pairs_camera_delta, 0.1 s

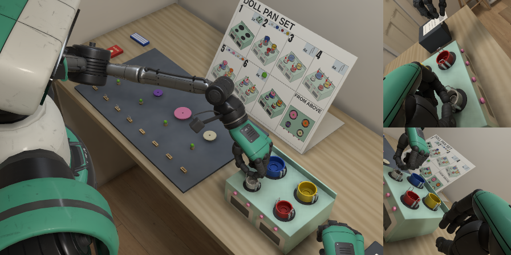R 271 242 1013, 4 25 97, 7 -97 25, 12, tips 15 33 124, 21 60 125, 4 61 125, -12 61 122, -28 63 109. L 139 114 1185, 4 74 67, -73 -43 53, 0, tips 17 -39 106, 19 -52 108, 6 -44 70, -10 -41 63, -21 -40 57. Base. Camera 1029, 0 -70 -71

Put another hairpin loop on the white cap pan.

R: position x=+0 y=+0 z=+0 thumb thumb_x=+0 thumb_y=+0 thumb_z=+0 index index_x=+0 index_y=+0 index_z=+0 middle middle_x=+0 middle_y=+0 middle_z=+0 ring ring_x=+0 ring_y=+0 ring_z=+0 little little_x=+0 little_y=+1 little_z=+0 | L: position x=+0 y=+2 z=+2 grip=+1 thumb thumb_x=+0 thumb_y=-1 thumb_z=-1 index index_x=+0 index_y=+1 index_z=-1 middle middle_x=+0 middle_y=+0 middle_z=+0 ring ring_x=+0 ring_y=+0 ring_z=+0 little little_x=+0 little_y=+0 little_z=+0
